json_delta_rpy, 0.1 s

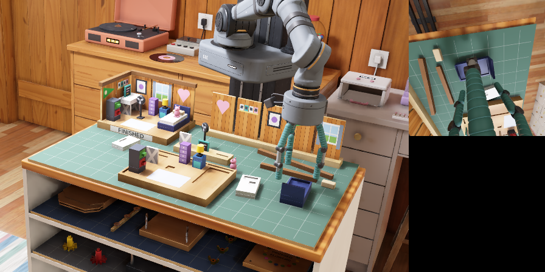R 351 556 81, 0 0 -100, 53 85 1, 96. Base. Camera 1374 1336 681, -62 -68 -38, -76 65 7

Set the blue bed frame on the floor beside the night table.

{"arm": {"position": {"x": 0.0, "y": 0.0, "z": -2.0}}}
